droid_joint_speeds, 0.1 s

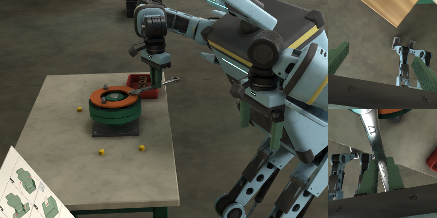R joints 136 63 -89 139 106 -95 65, 342 -246 131, 1 -1 -100, 21 -98 1, 17. L joints 154 78 -90 118 -66 115 -134, 362 392 250, 0 0 -100, 0 -100 0, 110. Torso joints 376. Base. Camera 992 1224 817, -38 -82 -44, -90 43 -2

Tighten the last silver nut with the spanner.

[0.02, -0.27, -0.01, -0.01, 0.02, 0.07, 0.97, 1.00, 0.00, 0.00, 0.00, 0.00, 0.00, 0.00, -0.01, 0.00, 0.000, 0.000, 0.000, 0.00]
